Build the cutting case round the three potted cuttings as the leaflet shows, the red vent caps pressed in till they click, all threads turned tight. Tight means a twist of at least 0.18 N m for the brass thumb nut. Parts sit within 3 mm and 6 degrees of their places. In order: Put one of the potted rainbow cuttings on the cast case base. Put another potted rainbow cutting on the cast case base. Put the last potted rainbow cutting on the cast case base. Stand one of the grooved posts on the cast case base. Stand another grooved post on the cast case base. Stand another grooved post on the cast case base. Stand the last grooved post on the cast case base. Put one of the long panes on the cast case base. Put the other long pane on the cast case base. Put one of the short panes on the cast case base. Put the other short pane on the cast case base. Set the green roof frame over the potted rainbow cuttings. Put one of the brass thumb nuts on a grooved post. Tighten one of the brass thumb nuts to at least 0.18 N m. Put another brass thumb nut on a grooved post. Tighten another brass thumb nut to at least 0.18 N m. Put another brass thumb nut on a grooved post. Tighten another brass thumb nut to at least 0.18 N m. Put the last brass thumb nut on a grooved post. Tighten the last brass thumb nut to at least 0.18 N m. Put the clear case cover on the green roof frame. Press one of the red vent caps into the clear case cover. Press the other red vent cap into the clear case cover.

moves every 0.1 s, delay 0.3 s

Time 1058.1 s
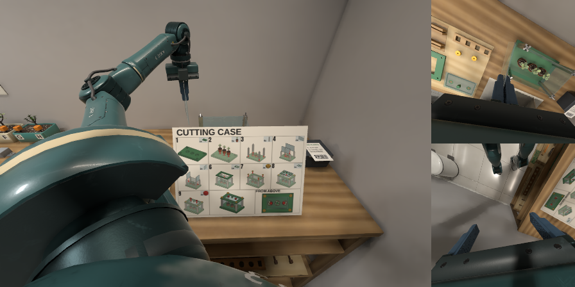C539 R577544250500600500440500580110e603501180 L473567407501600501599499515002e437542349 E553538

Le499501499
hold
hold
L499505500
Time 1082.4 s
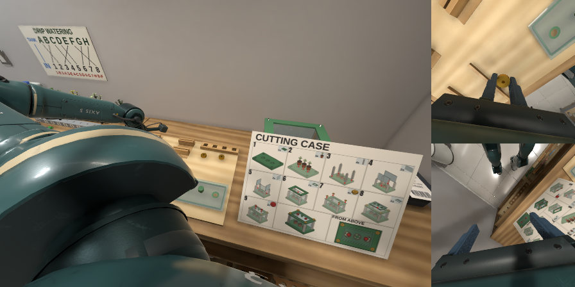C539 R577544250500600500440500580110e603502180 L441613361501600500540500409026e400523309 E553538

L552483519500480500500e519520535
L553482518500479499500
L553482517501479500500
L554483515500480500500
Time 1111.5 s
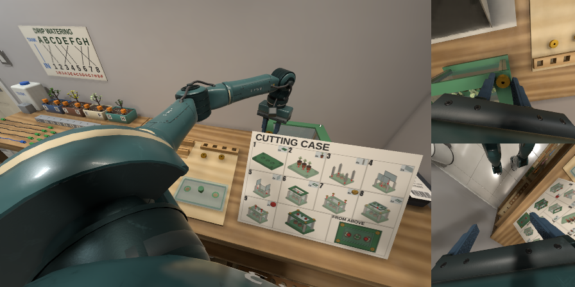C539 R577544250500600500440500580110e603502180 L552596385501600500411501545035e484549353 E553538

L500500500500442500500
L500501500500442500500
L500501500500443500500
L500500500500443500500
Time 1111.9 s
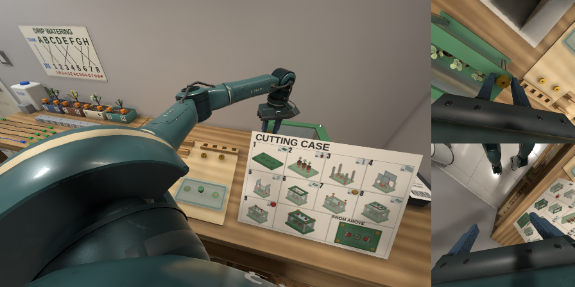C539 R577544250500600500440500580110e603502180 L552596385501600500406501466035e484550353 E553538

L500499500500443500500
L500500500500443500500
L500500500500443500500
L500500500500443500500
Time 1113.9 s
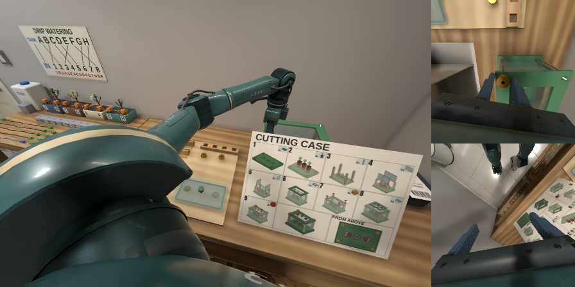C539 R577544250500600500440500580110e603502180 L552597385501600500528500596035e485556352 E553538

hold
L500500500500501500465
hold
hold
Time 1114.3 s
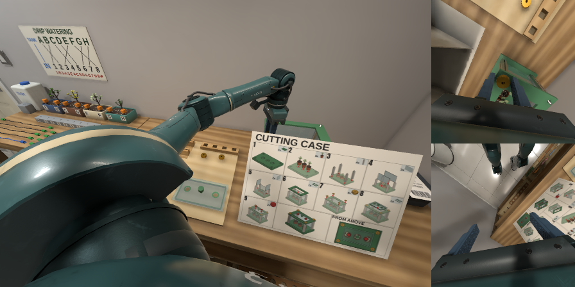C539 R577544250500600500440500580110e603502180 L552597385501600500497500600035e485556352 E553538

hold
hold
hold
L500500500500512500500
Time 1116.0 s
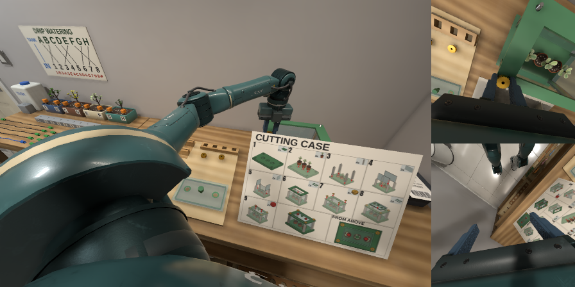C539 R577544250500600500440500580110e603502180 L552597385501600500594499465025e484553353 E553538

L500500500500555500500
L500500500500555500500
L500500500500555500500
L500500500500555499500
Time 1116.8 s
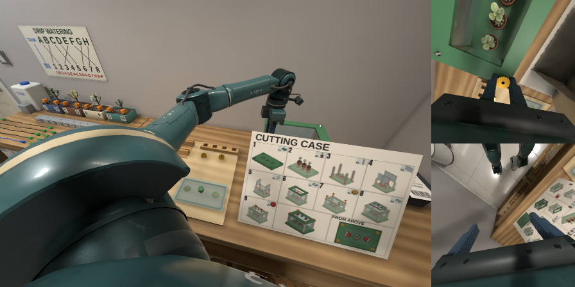C539 R577544250500600500440500580110e603502180 L552597385501600500475500403025e484551353 E553538

L500500501500555500500
L500500501500556500500
L500500500500557500500
L500500500500557500500
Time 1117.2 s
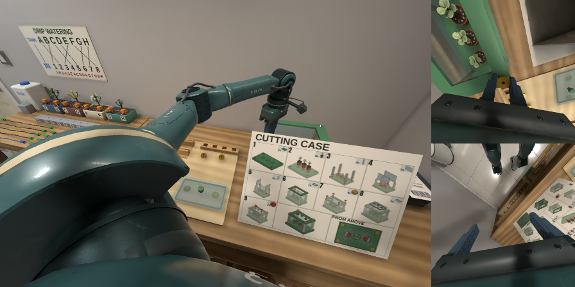C539 R577544250500600500440500580110e603502180 L552597385501600500414501448025e484550353 E553538

L500500500500557500500
L500500500500556500500
L500500500500548500500
L499500500500533500500
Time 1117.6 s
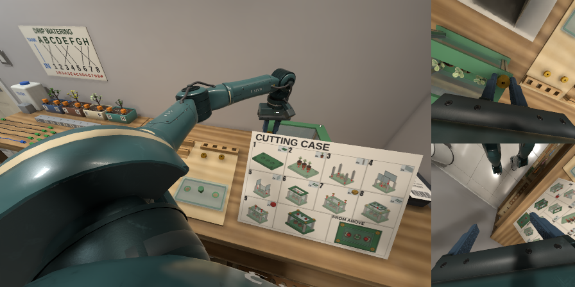C539 R577544250500600500440500580110e603502180 L552597385501600500403501524026e484550353 E553538

L499500500500518500500
L499500500500511500500
L500500500500507500500
hold
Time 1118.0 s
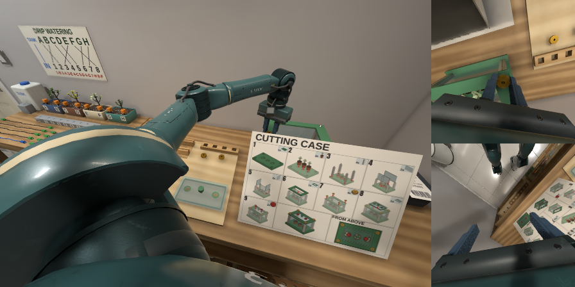C539 R577544250500600500440500580110e603502180 L552597385501600500431501572026e484549354 E553538

hold
L500500500500502500517
hold
hold
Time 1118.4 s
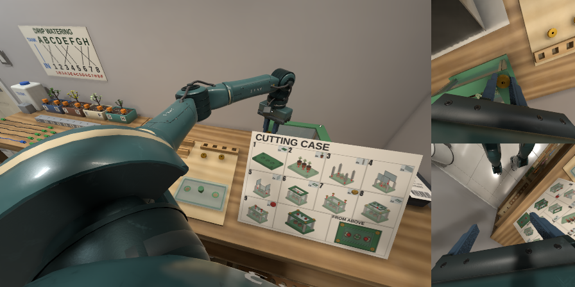C539 R577544250500600500440500580110e603502180 L552597385501600500435501576026e484549354 E553538

hold
hold
hold
L497491501500498500500
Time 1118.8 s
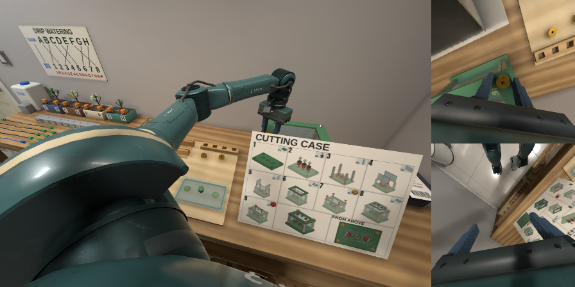C539 R577544250500600500440500580110e603502180 L552597385501600500437501577043e484549353 E553538

L492483502500493500500
L479484505500482500500
L466493508500471500500
L458499510500465500500
L457502510500464501500
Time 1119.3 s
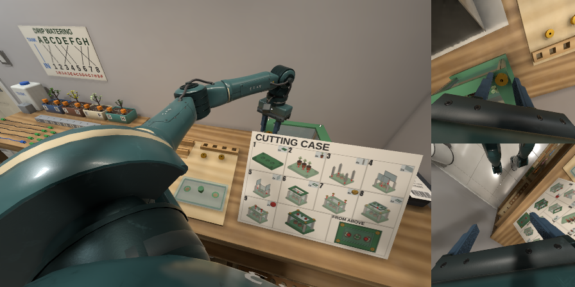C539 R577544250500600500440500580110e603502180 L550593386501600500432501573043e480547354 E553538

L458505509500465501500
L458506509500465501500
L457506510500464500500
L457506510500464500500
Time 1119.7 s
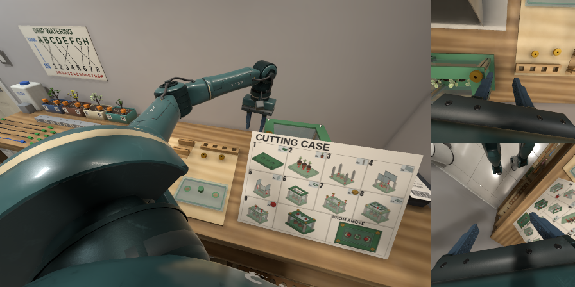C539 R578544250500600500440500580110e603502180 L533592390500600501405500532043e465548355 E553538

L458507510500464500500
L458508510499464500500
L458508510499464500500
L458507509500465501500
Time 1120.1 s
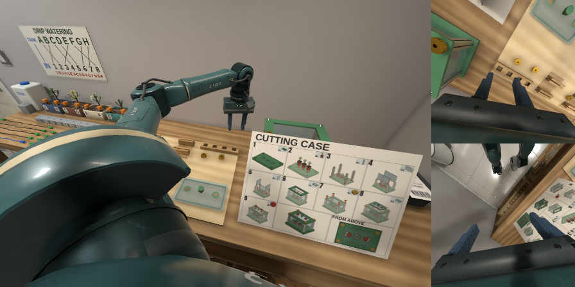C539 R578544250500600500440500580110e603502180 L515595394500600501402500481043e451548353 E553538

L458508509500465501500
L458508510500464500500
L457508510500464500500
L457508510500465500500
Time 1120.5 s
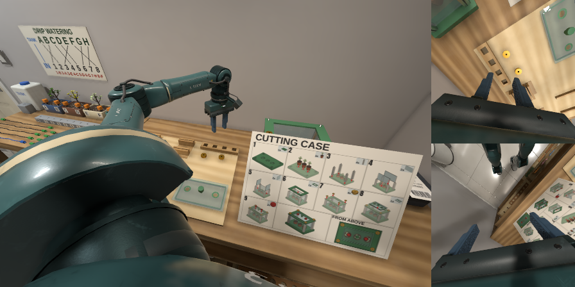C539 R578544250500600500440500580110e603502180 L498598398500600500424500435043e439547350 E553538

L458509510500465500500
L458509509500464500500
L458510509500464501500
L458510509500465501500
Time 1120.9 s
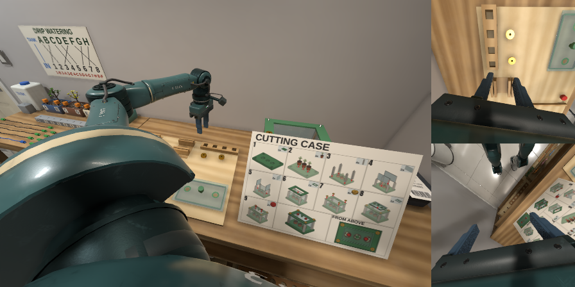C539 R577544250500600500440500580110e603502180 L480602402500600499465500406043e430545345 E553538

L458510510500465500500
L458511510501464500500
L458512510501464500500
L458513510501465500500
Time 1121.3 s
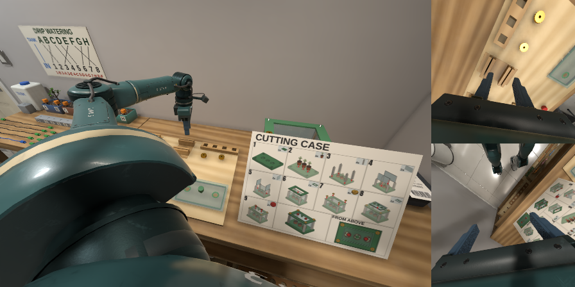C539 R577544250500600500440500580110e603502180 L463606406500600499516499401043e424543342 E553538

L458514510500465500500
L458515509500465500500
L458519509501465500500
L460522509501467501500
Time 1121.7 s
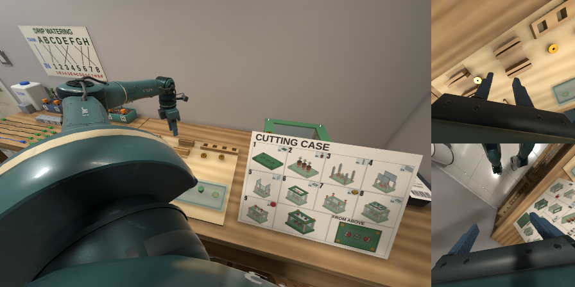C539 R577544250500600500440500580110e603502180 L443612410502600500568499427043e422542340 E553538

L470523507500475501500
L482521504500485500500
L492513502501493500500
L497505501
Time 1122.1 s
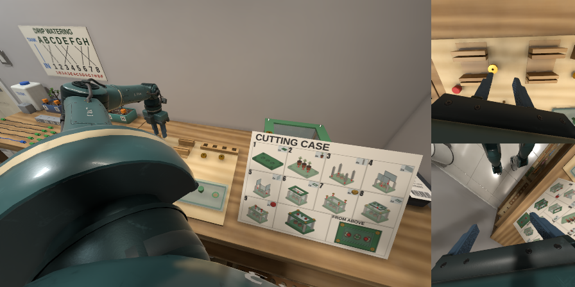C539 R578544250500600500440500580110e603502180 L429619414501600500592499461043e424545342 E553538

hold
hold
L501500500
hold
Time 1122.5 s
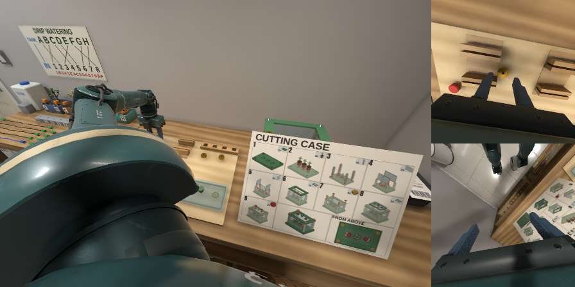C539 R578544250500600500440500580110e603502180 L426624414502600501595499470043e425546343 E553538

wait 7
L500506501
L500512502
L500516502
L500516501
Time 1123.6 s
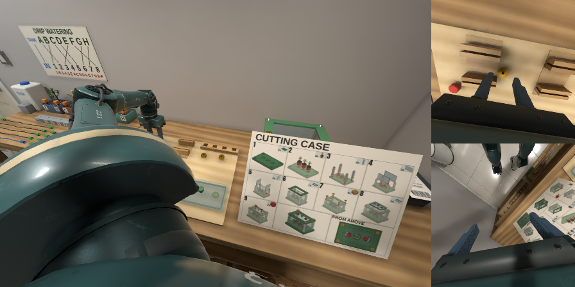C539 R577544250500600500440500580110e603502180 L426624414502600501595499470043e426547343 E553538

L500514500
L500511500
L500507500
hold
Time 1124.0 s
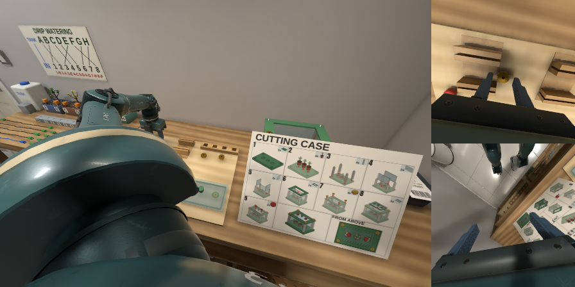C539 R577544250500600500440500580110e603502180 L426631415502600501595499470043e429550344 E553538

hold
L500499500500500500460
L500499500500500500460
L500500500500500500460
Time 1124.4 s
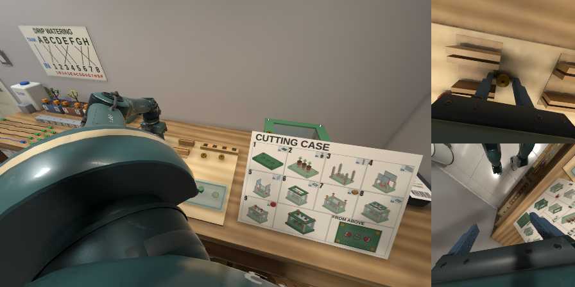C539 R577544250500600500440500580110e603502180 L426633415502600501595499470043e430551345 E553538

hold
hold
hold
hold
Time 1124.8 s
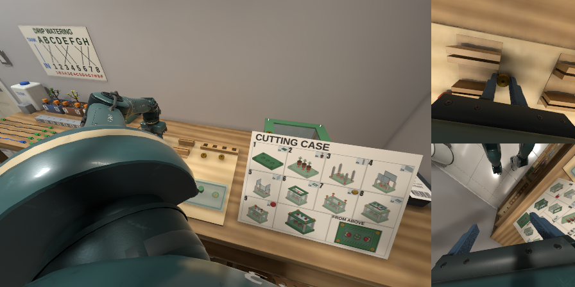C539 R577544250500600500440500580110e603502180 L426633415502600501595499470026e429551345 E553538

hold
L500492500
L500482500
L500468500
L500459500
L500454500
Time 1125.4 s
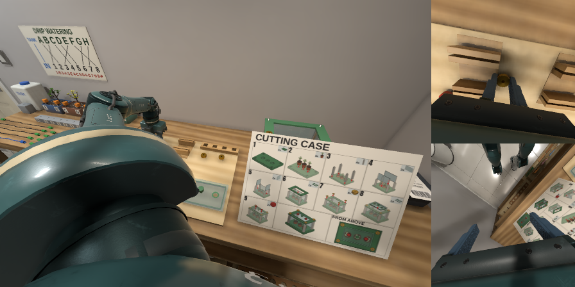C539 R577544250500600500440500580110e603502180 L426630415502600501595499470025e428549344 E553538

L500454500
L500454499
L500453499
L500454500
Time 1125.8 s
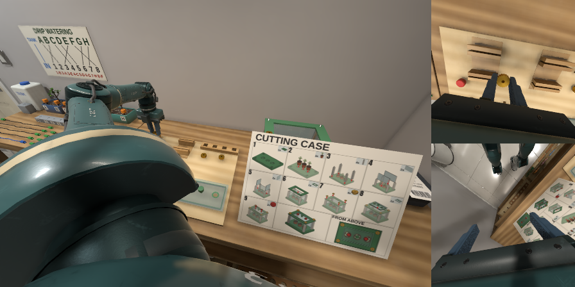C539 R577544250500600500440500580110e603502180 L426609415501600501595499470025e422543341 E553538

L500457500
L500465500
L500475500
L500488500
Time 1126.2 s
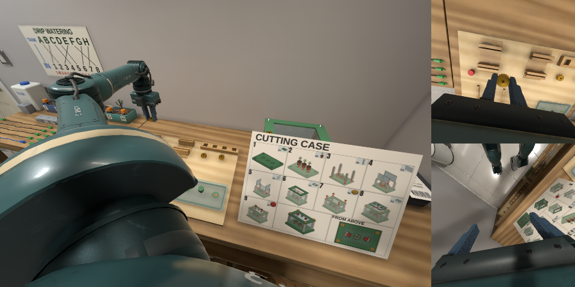C539 R577544250500600500440500580110e603502180 L426592415502600501595499470025e420540339 E553538

hold
hold
hold
hold
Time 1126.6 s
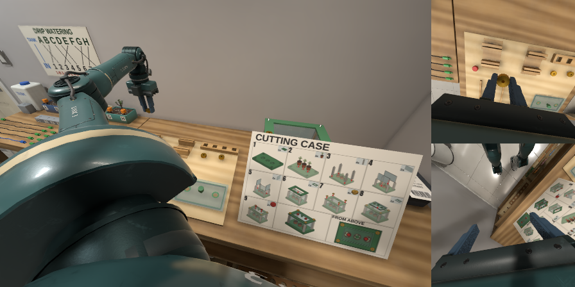C539 R577544250500600500440500580110e603502180 L425586414501600501595499470025e421540340 E553538

hold
L501500500
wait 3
B501498495
B505493482
B509485463
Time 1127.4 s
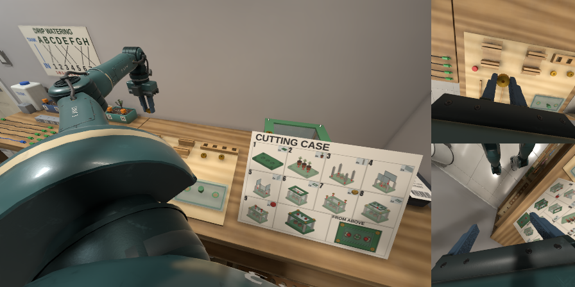C539 R577544250500600500440500580110e603502180 L426586414501600501595499469025e421540340 E553538

B513478447
B514475438
B514475439
B512479448
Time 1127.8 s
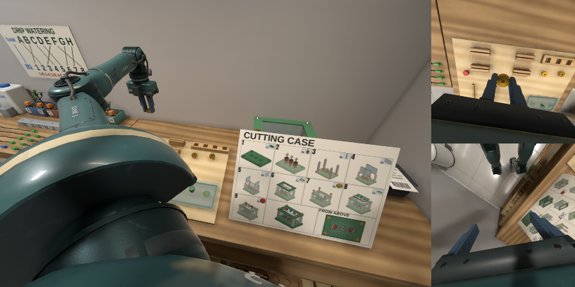C539 R578544250500600500440500580110e603502180 L426586414502600501595499469025e421540339 E553538

B509485463
B504493481
B504497488
B510497479
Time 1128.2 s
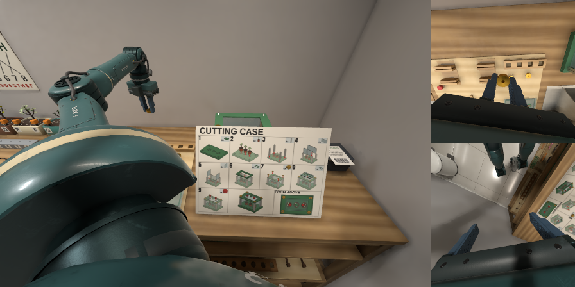C539 R577544250500600500440499580110e602502180 L425586415501600501595499469025e421540340 E553538

B518494460
B525491444
B529488434
B531487430
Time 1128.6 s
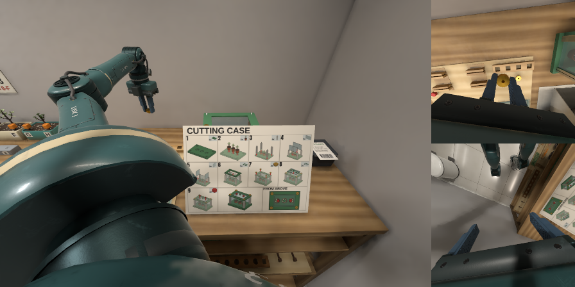C539 R578544250500600500440500580110e604502180 L426586414502600501595498470025e422540340 E553538

B530487432
B527489440
B522492452
B514495468
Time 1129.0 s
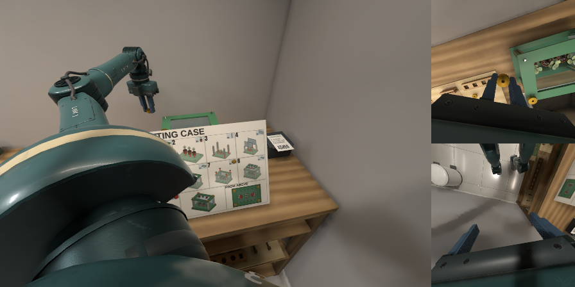C539 R577544250500600500440500580110e603502180 L426586414501600501595499469025e421540340 E553538

B506498486
hold
hold
hold
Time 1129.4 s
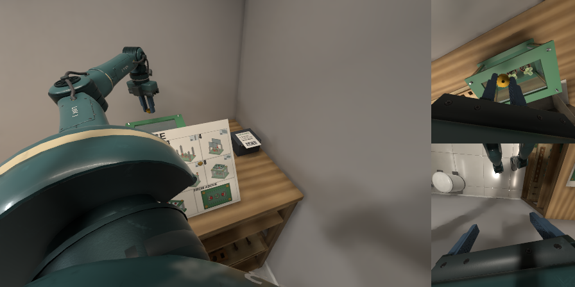C539 R577544250500600500440500580110e602502180 L425586414501600501595499469025e421540340 E553538

hold
hold
hold
hold
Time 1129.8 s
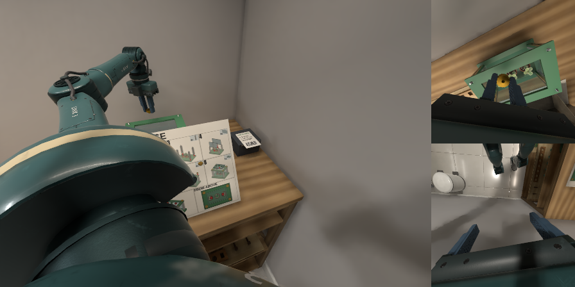C539 R577544250500600500440500580110e603502180 L425586414501600501595499470025e421540340 E553538

L498495495500491500500
L495491490500481500500
L491491484500472500500
L490494482500468500500
L490497482500466500500
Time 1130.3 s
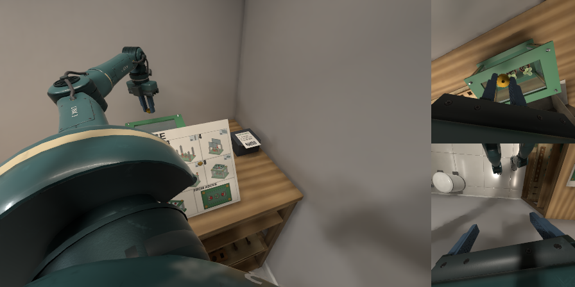C539 R577544250500600500440500580110e603502180 L425585413501600501597499478025e419539338 E553538

L491498484500466500500
L490498486500466500500
L489498489499466499500e491498488
L487497493500466499500
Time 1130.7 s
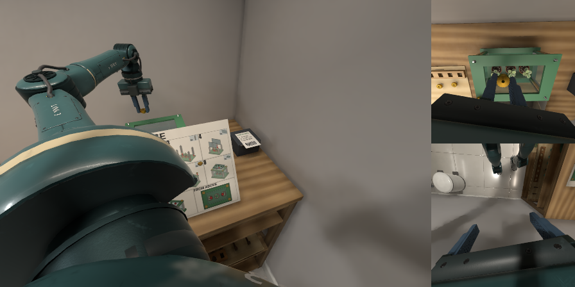C539 R577544250500600500440500580110e603502180 L421583406501600501597499523025e412534331 E553538

L486498496500466500500
L485498500499466500500
L485498503499466500500
L484498507500466500500
